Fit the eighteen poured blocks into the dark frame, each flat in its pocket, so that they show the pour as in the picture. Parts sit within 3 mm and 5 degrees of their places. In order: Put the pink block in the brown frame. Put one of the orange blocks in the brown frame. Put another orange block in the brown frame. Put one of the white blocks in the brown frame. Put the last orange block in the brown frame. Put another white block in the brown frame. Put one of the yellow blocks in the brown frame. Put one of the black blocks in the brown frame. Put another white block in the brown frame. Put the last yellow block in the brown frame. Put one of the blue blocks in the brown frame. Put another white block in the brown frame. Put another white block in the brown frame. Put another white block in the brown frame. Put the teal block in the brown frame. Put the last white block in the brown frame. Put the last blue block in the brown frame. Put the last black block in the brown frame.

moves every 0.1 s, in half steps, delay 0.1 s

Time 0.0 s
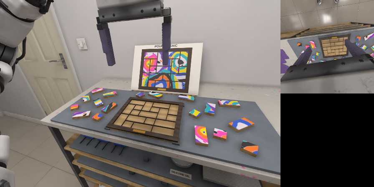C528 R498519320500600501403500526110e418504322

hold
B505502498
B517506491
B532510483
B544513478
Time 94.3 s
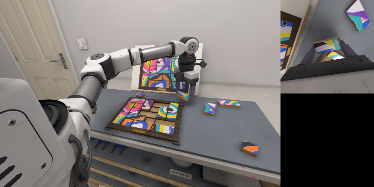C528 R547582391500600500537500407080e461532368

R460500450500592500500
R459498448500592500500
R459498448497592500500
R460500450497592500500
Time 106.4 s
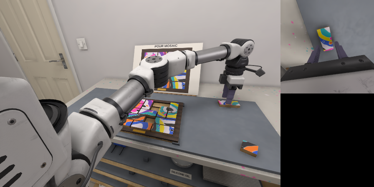C528 R594587382500600500473500404048e509536353

R498516501
R498508501
hold
R500500500500500500485
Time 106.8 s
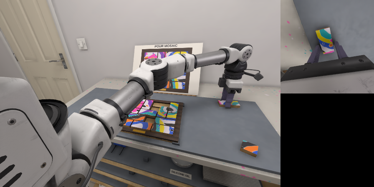C528 R594590382500600500474500404048e509538354

hold
hold
hold
hold
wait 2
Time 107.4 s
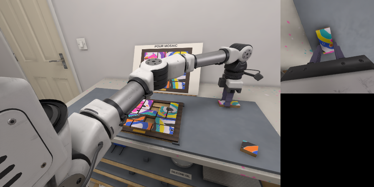C528 R594590382500600500474500404038e509538354

R500500500500500500494
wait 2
R500482500
R498464501500500500490
R481460502
R460468503
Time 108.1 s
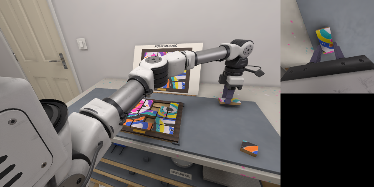C528 R594586382500600500474500404037e509536354

R426476508500502500500
R396484510500504500500
R375492513497504500500
R370496512497504500500
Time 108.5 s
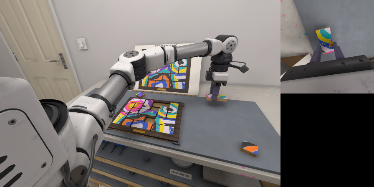C528 R576581384500600501472501404037e491532362

R367500512498504501500e366500525
R366500510498504501500
R367500512498504501500
R368500514498504501500
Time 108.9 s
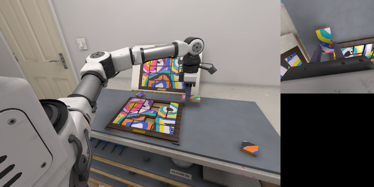C528 R547582386500600501469501405037e462531368

R372502513498506501500
R383506510
R413512507498502501500
R446514505500502500500
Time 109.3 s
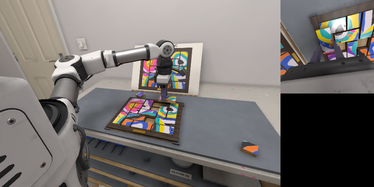C528 R519583389500600500466500406037e432531364

R475510504
hold
R500500500
hold
R500502500
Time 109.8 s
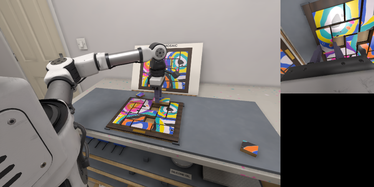C528 R516584389500600501465500406037e429532363

R500510500
R499518498
R500520500
R498520501
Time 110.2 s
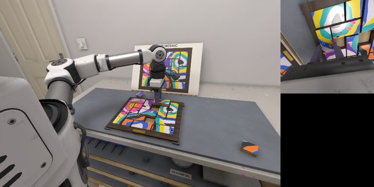C528 R515587389500600501465500406037e429533363

R500514500
R500510500500500500511
hold
hold
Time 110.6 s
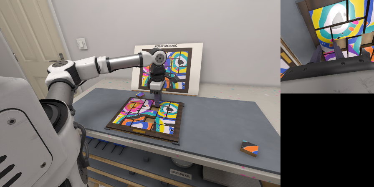C528 R515590389500600501465500406037e429535363

hold
hold
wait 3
R500484500
R500470503500498500500
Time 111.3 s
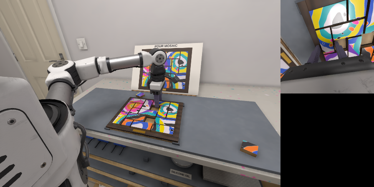C528 R515590389500600501465500406048e429535363

R491468512500488500500
R481476524500474500500
R465486543498452501500
R452492563498430501500
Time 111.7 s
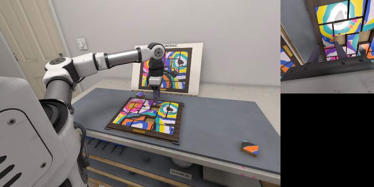C528 R513584392500600501475501403048e428531362

R442498576500418500500
R437502579501412502500
R439506575501414502500
R447510569501424502500
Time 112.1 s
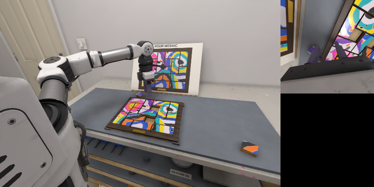C528 R500583410499600499541500409048e424530360

R461516551500444500500
R476518531500466500500
R490512513501484502500
hold
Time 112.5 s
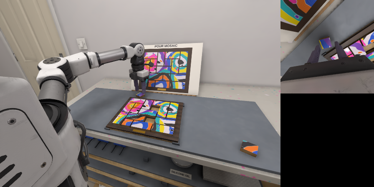C528 R492586419500600499570499429048e424531360

hold
hold
R500512500
R498522501
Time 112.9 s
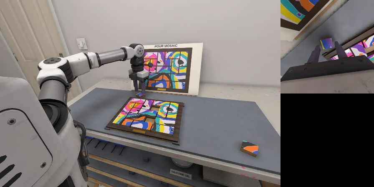C528 R492586419499600500572500430048e424531360

R498522501
R500514500
R502508499
hold
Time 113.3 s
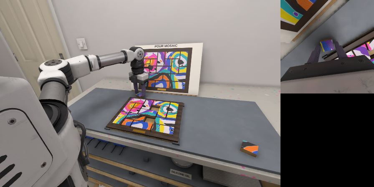C528 R492590420499600500571500430048e424533361

hold
R500500500500500500485
hold
hold
hold
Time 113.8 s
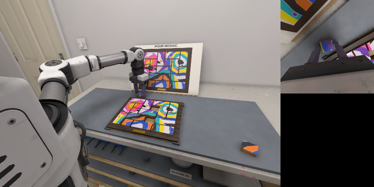C528 R492591419499600500571500430040e424533361

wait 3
R500500500500500500494
hold
hold
R500482500
R499464498500502500490
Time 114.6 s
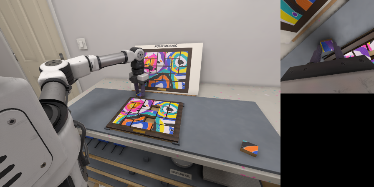C528 R492590419499600500571500430038e424533361

R504460492500516500500
R508466484500534500500
R513476470499560498500
R517484460499580498500e490508497
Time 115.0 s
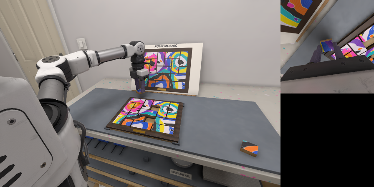C528 R493582417499600500557500418037e424529360

R519492456500590500500
R521498454500592500500
R523500453499592498500
R523500453499592498500
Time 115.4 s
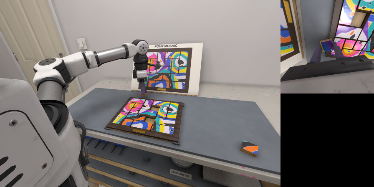C528 R498581406499600501484500401037e421531359

R521500454499592498500
R521500454499592498500
R519500456500592500500
R519500456500590500500
